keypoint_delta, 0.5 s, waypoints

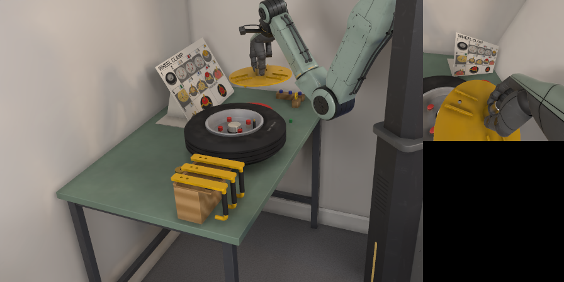R 125 590 1612, 0 100 -1, -14 1 99, 24, tips 20 33 148, 32 77 150, 8 76 150, -13 52 68. Base. Camera 1647, -4 47 88, 100 8 0

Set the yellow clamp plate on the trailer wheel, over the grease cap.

R428574487481500518518499486t503539484i496482494m499481491r500500500 B500500500
